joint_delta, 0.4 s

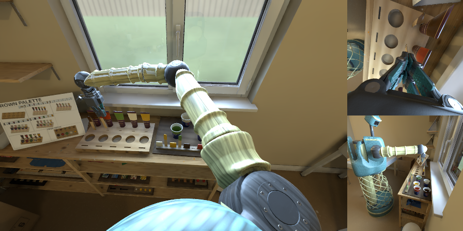R joints 97 24 77 75 98 82 -1, 892 -58 191, 0 -1 -100, 77 -63 0, 1. Torso joints 666. Base. Head -37 42. Camera 118 -50 741, 60 -44 -67, -60 -80 0

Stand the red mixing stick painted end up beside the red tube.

R496501498501496494501499 B500500500
